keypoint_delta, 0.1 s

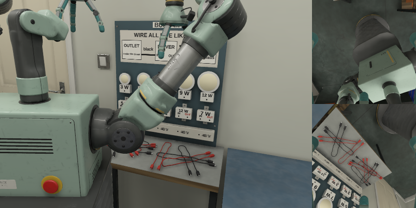R 58 45 784, 0 100 0, -100 0 -1, 142, tips 0 -82 147, 71 41 147, -71 41 147. L -271 -32 810, 1 100 0, 100 -1 1, 142, tips 0 82 147, 71 -41 147, -71 -41 147. Base. Camera 583, 1 28 96, 100 -2 0

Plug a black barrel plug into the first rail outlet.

R500500502500500499500499499 L500502501499499500499499500 B521481461
